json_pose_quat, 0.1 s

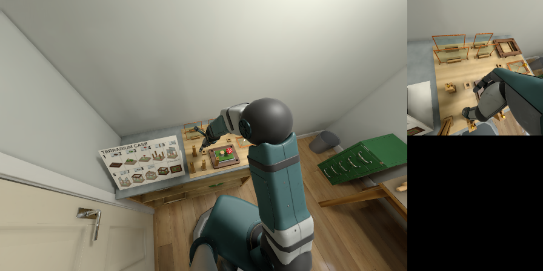R 356 400 1022, -46 28 -84, 86 -7 -50, 27, tips 15 17 124, 15 76 125, 7 44 74. Base. Head 28 56. Camera 2 207 1756, 49 27 -83, 48 -88 0
{"arm": {"position": [0.356, 0.400, 1.022], "rotation": [0.266, -0.727, -0.626, 0.088], "gripper": 0.027, "thumb": [0.015, 0.017, 0.124], "index": [0.015, 0.076, 0.125], "middle": [0.007, 0.044, 0.074]}, "base": [0.000, 0.000, 0.000], "head": [0.496, 0.977]}

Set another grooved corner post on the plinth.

{"arm": {"position": [0.357, 0.436, 1.028], "rotation": [0.295, -0.816, -0.486, 0.106], "gripper": 0.028, "middle": [0.007, 0.043, 0.073]}, "head": [0.494, 0.977]}
